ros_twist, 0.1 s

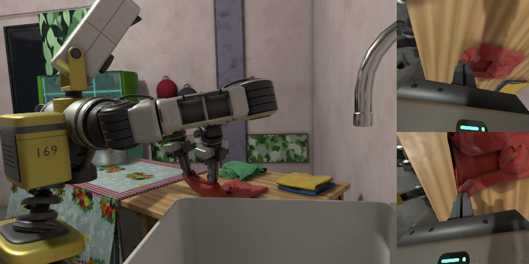R 435 -110 118, 16 17 -97, 99 2 16, 3. L 439 22 118, 17 -14 -98, 99 2 16, 3. Base. Camera -309 -838 400, 68 72 -12, 72 -69 -5

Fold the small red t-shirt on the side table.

right_twist: {linear: {x: 0.052, y: 0.003, z: 0.046}, angular: {x: 0.03, y: -0.05, z: 0.00}}
right_gripper: {position: 0.000}
left_twist: {linear: {x: 0.051, y: 0.002, z: 0.046}, angular: {x: -0.02, y: -0.08, z: 0.00}}
left_gripper: {position: 0.001}
cmd_vel: {linear: {x: 0.000, y: 0.000}, angular: {z: 0.00}}
